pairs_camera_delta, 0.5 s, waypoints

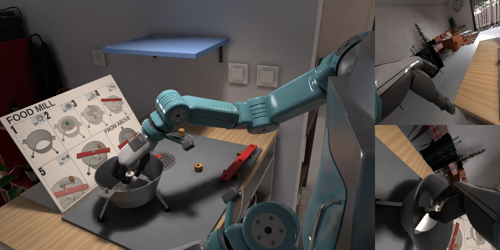R -149 134 780, -20 69 69, -80 29 -52, 16, tips 15 32 124, 21 63 125, 4 63 125. L -50 263 467, -32 74 60, 90 3 44, 96, tips 15 12 123, 21 -106 124, 4 -106 125. Base. Camera 550, -6 -90 -43

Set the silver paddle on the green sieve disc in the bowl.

R: position x=+0 y=+1 z=+1 grip=+2 thumb thumb_x=+0 thumb_y=-1 thumb_z=+0 index index_x=+0 index_y=+2 index_z=+0 middle middle_x=+0 middle_y=+2 middle_z=+0 | base forward=+0 left=+0 turn_left=+0.0
